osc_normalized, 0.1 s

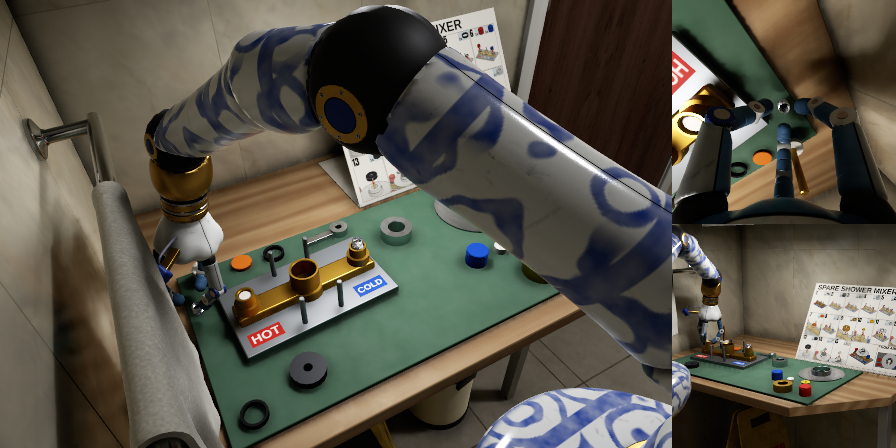R 613 281 50, 1 18 -98, 91 40 8, 29, tips 0 -23 146, 20 11 147, -19 11 147. Camera 76 300 566, 69 -34 -64, -48 -87 -6

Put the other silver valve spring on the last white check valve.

[0.003, -0.002, -0.043, -0.036, 0.007, -0.031, 0.59, 0.000, 0.000, 0.000, 0.000, 0.000, 0.000, 0.000, 0.000, 0.000]
